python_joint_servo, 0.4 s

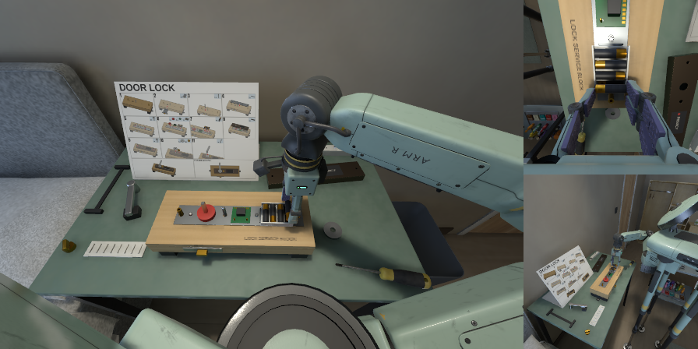R joints 62 107 -65 138 -60 93 -30, 500 63 133, 0 0 -100, 94 35 0, 49. Torso joints 606. Base. Head 22 48. Camera 229 29 533, 62 25 -74, 37 -93 0
arm.servo_j([1.089, 1.874, -1.135, 2.417, -1.045, 1.616, -0.523])
arm.gripper.move(0.049)
torso.move(0.606)
base.move(0.000, 0.000, 0.000)
head.move(0.383, 0.839)

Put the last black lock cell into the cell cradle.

arm.servo_j([1.089, 1.865, -1.160, 2.431, -1.069, 1.601, -0.519])
arm.gripper.move(0.040)
head.move(0.380, 0.838)
